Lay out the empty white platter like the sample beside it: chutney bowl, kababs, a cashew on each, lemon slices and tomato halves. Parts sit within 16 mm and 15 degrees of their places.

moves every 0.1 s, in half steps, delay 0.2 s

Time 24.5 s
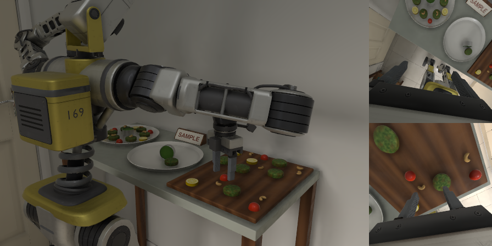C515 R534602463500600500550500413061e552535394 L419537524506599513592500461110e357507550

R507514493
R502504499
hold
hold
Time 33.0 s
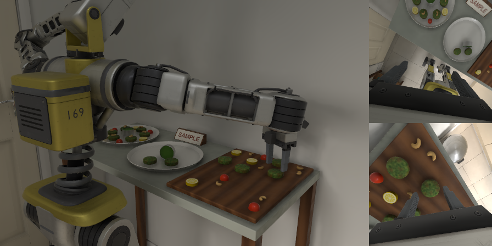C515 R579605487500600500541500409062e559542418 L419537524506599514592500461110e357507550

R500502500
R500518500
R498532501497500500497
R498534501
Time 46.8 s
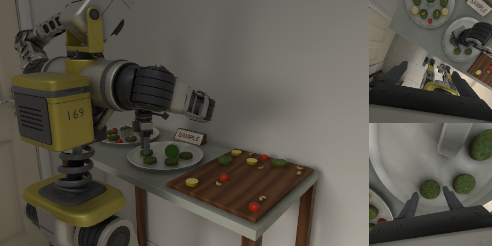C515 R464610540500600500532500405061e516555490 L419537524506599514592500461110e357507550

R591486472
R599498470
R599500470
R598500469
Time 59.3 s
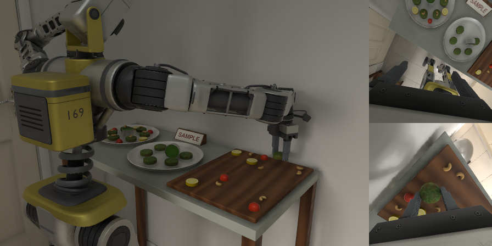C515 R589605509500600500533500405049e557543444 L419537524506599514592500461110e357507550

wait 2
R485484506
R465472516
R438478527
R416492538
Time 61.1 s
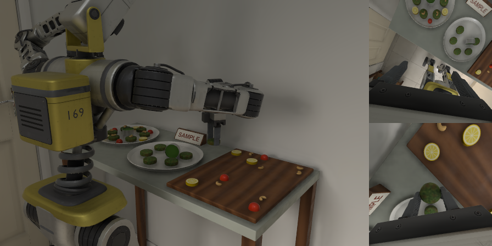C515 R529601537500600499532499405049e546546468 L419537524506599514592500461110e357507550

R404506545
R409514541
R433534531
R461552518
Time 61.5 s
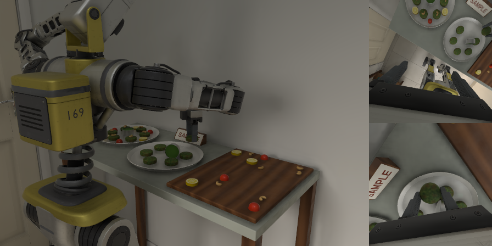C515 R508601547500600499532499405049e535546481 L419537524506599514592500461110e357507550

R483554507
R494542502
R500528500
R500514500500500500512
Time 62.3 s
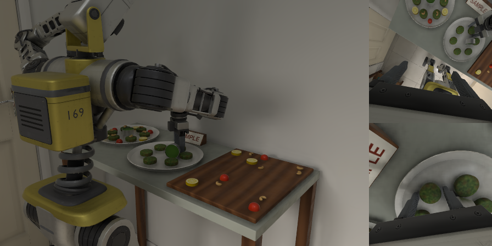C515 R498614552500600499532499405061e525552486 L419537524506599514592500461110e357507550

hold
R500478500503500500500e506498498
R500454500503498500500
R499436496502492496500
R499432491503486490500
R499446486507480485500
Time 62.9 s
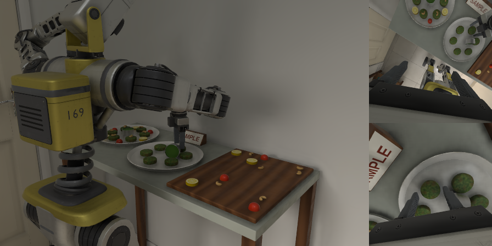C515 R498608552500600501533500406061e527551486 L419537524506599514592500461110e357507550

R499468481508474484500
R499482481510470483500
R497488482510470483517
R496490481510470483500
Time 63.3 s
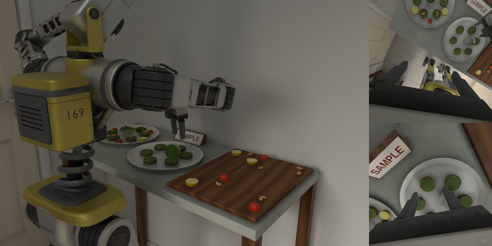C515 R497598548510599507548501412061e530545485 L419537524506599514592500461110e357507550

R494492482513470483500
R496496484514470485500
R496496484514470485500
R496498484515470487500
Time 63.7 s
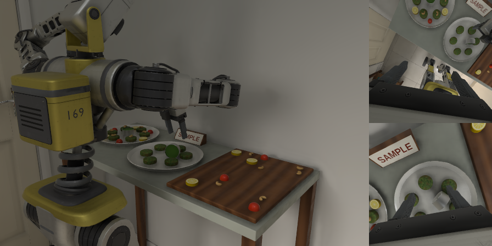C515 R496596545520596519567501426078e534542482 L419537524506599514592500461110e357507550

R493498483515470487500
R493498483516470488500
R493498483517470490500
R494498485517472490500
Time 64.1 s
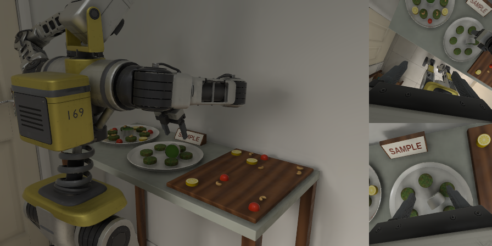C515 R495595541524591535582500443078e538541479 L419537524506599514592500461110e357507550

R493498483517472490500
R491500484519472492500
R491504484518472494500
R492508486515476497500
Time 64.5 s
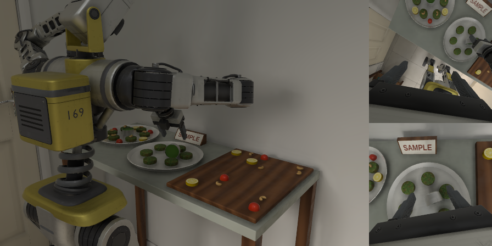C515 R493595537521583551592500462078e543540474 L419537524506599514592500461110e357507550

R493508487512482496500
R494510492508488497500
R496512495504492499500
R499510498503496500500
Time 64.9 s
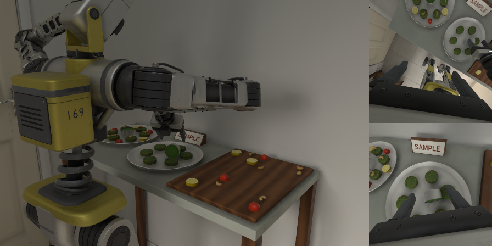C515 R492596535515577563597500477078e547542468 L419537524506599514592500461110e357507550

hold
R500500500500500500500
hold
R500502500
R500516500
R500532500
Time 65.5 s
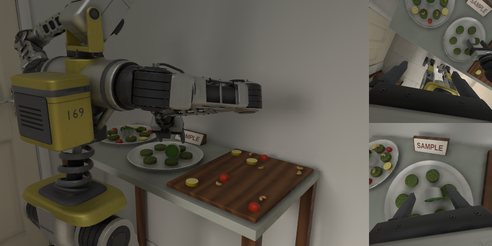C515 R491598534513575564598500480078e547543467 L419537524506599514592500461110e357507550

R500538500
R500538500500500500494
R500532500
R500522500
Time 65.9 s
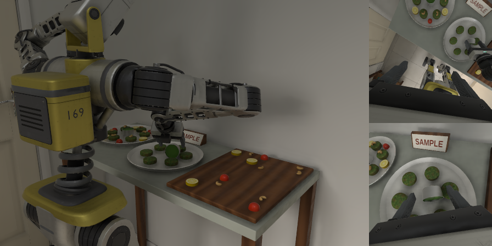C515 R491603534513576564598500480078e547546467 L419537524506599514592500461110e357507550

R500512500
hold
hold
R500498500500500500494
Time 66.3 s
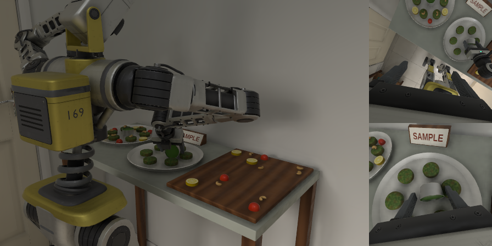C515 R491608534513576564598500480072e546549466 L419537524506599514592500461110e357507550

hold
R500500500500500500494
R500500500500500500494
R500500500500500500494
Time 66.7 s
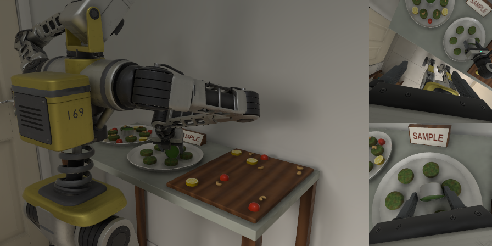C515 R491608534513576564598500480066e546549466 L419537524506599514592500461110e357507550

R500500500500500500494
R500500500500500500494
hold
R500498500
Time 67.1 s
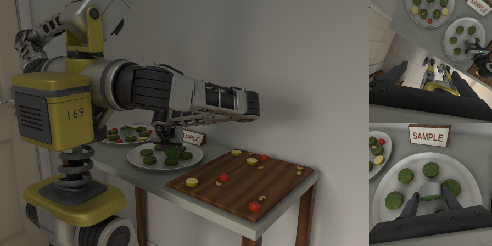C515 R491608534513576564598500480057e546549466 L419537524506599514592500461110e357507550

R500492500
R500484500
R500476500
R500474500
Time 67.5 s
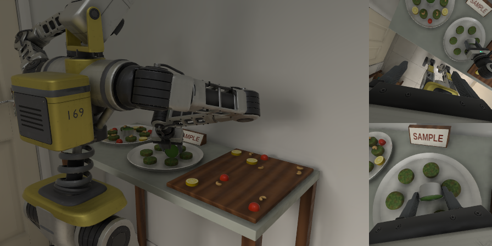C515 R491607534513576564598500480057e546549466 L419537524506599514592500461110e357507550

R500476500
R500482500
R500490500
hold
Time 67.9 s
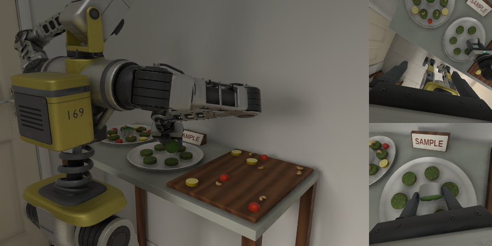C515 R491602534513576564598500480057e547546467 L419537524506599514592500461110e357507550

hold
hold
R498500501493504500500
R498500501485508503500
R496498501476512505500
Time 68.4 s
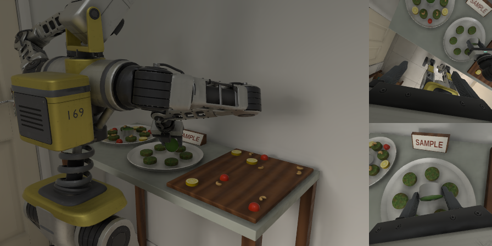C515 R491602534513576564598500480057e547545467 L419537524506599514592500461110e357507550

R496498501470514507500
R491500501467516509500e480498527
R491500501468516511500e480500524
R493502500467516512500
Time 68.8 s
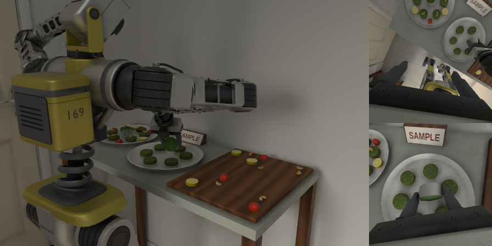C515 R491602534515585550596500472057e544543472 L419537524506599514592500461110e357507550

R496500501468516513500
R494500502468516513500
R494502502471516514500
R493504500471516514500
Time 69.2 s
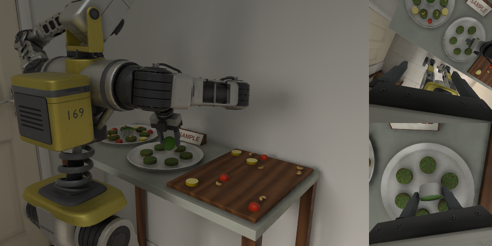C515 R489602535511596526592500460057e540542477 L419537524506599514592500461110e357507550

R494504502470516517500
R494504502470516517500
R494506502471516518500
R494506502471516518500
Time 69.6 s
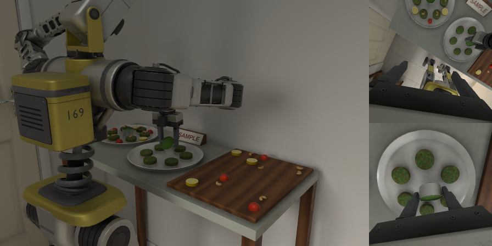C515 R488602535502600503586500450057e536544481 L419537524506599514592500461110e357507550

R494506502472516520500
R493508500472516520500
R494508502474516522500
R494510502474516522500
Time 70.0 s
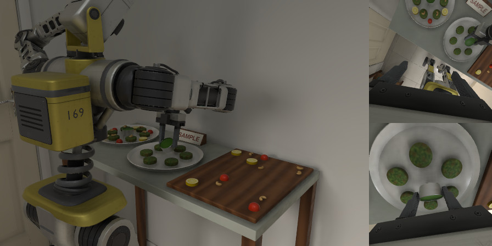C515 R486604536486597482580500440057e531546484 L419537524506599514592500461110e357507550

R496512501475516523500
R494510502476516522500
R496510501478516521500
R494510502481514518500
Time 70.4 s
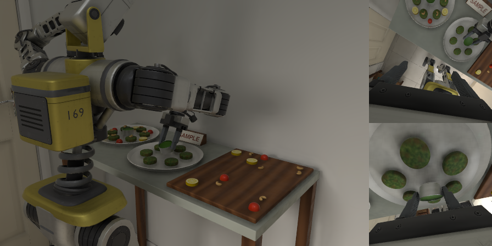C515 R485606536467588466572500430057e526551486 L419537524506599514592500461110e357507550

R496510501486510518500
R498506501489508513500
R498506501491506509500
hold
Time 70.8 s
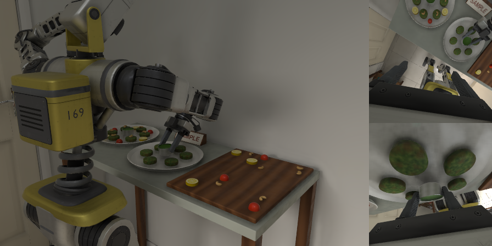C515 R484608536451577459564500423057e521554488 L419537524506599514592500461110e357507550

hold
hold
R502498499500500500500
hold
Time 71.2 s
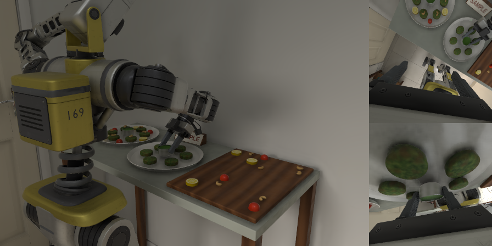C515 R484609536447573457562500422057e518555489 L419537524506599514592500461110e357507550

R500500500
R500504500
R500510500
R500510500
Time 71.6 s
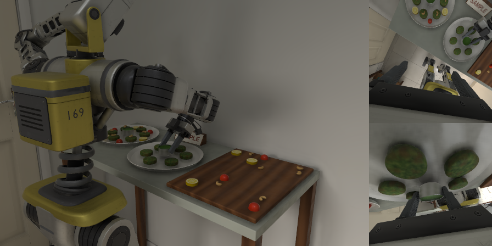C515 R484609536447573457562500422057e519555489 L419537524506599514592500461110e357507550

R500506500500500500519
hold
hold
hold
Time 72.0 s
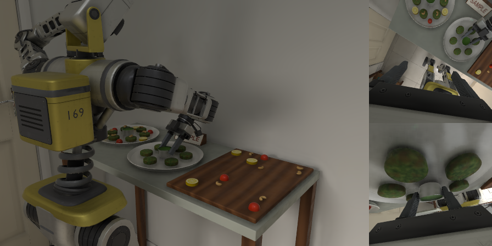C515 R484610536447573457562500422058e518556489 L419537524506599514592500461110e357507550

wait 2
R500476500
R504452499
R530446493505502496500
R557458483510504490500
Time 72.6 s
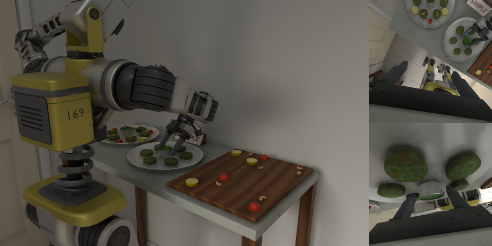C515 R484609536447573457562500422076e519555489 L419537524506599514592500461110e357507550

R584476476514506485500
R601494472514506482460
R608504469513506481460
R609504470513506481465
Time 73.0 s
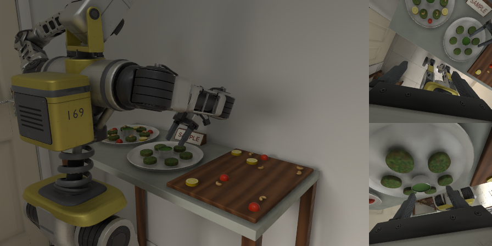C515 R495600533451579464560501420076e532551482 L419537524506599514592500461110e357507550

R608504469513506481500
R608504469515506479500
R608502469514506478500
R609502470512508479500
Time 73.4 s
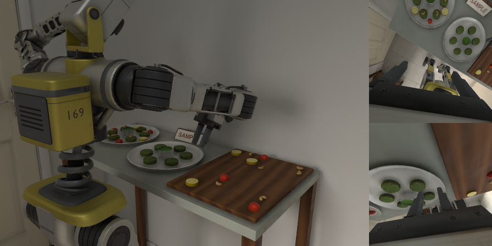C515 R518600526462589474557501418034e545548468 L419537524506599513592500461110e357507550

R609502470512508479500
R608502469514506478500
R608502469514506478500
R608502469512506479500
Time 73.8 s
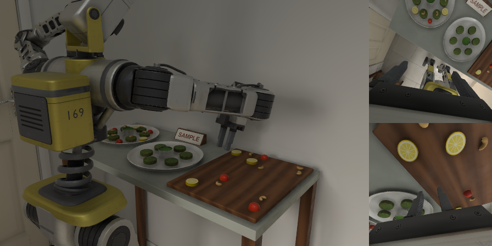C515 R541601519475596485552500415034e553544455 L419537524506599513592500461110e357507550

R611500469512506479500
R611500469512506479500
R609500470512508476500
R608500469512508476500
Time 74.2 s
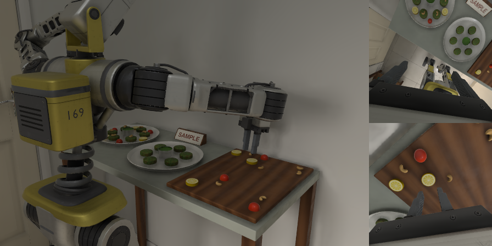C515 R565601512490599495548500412034e557542444 L419537524506599514592500461110e357507550

R605500468511506477500
R602502471510506480500
R587506477509506481500
R568510481507504485500
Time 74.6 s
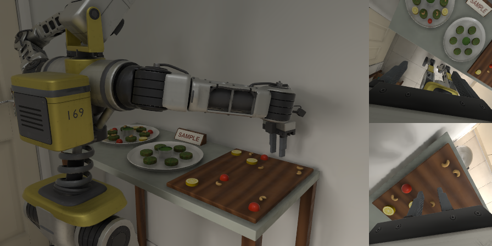C515 R588601505507600504544500410034e559541436 L419537524506599514592500461110e357507550

R542518487503502490500
R524522492501502494500
R509516499
R503504500502500499500
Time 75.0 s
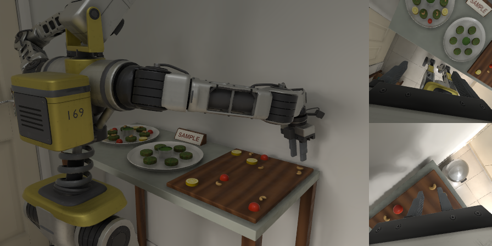C515 R603603500518598508541500409034e559541433 L419537524506599514592500461110e357507550

hold
R499500498
hold
R500504500
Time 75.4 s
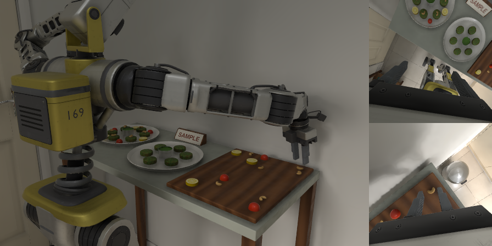C515 R604605500519598509541500409034e559542433 L419537524506599514592500461110e357507550

R500516500
R500530500500500500497
R500532500
R500526500
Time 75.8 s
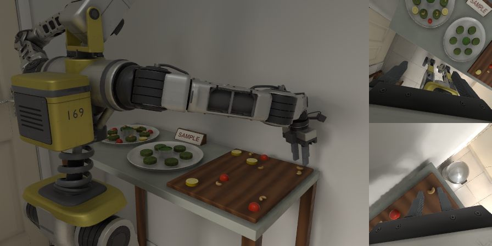C515 R604607500519598509541500409034e559542433 L419537524506599514592500461110e357507550

R500514500
hold
hold
R500500500500500500497
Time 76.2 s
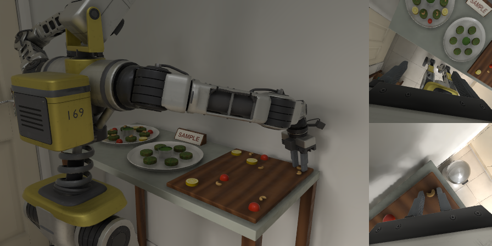C515 R604612500519598509541500409031e558545434 L419537524506599514592500461110e357507550

hold
R500500500500500500497
hold
R500500500500500500497
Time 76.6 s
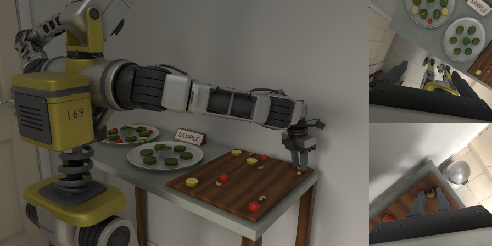C515 R604612500519598509541500409025e558545434 L419537524506599514592500461110e357507550

hold
R500498500
R500488500
R500476500
R500468500
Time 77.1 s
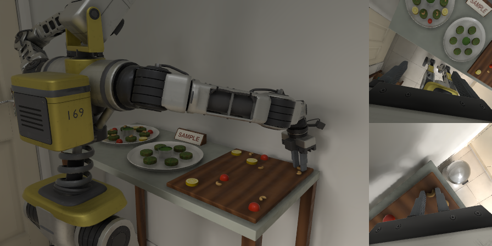C515 R604612500519598509541500409025e558545434 L419537524506599514592500461110e357507550

R500470500
R500478500
R500488500
R500494500
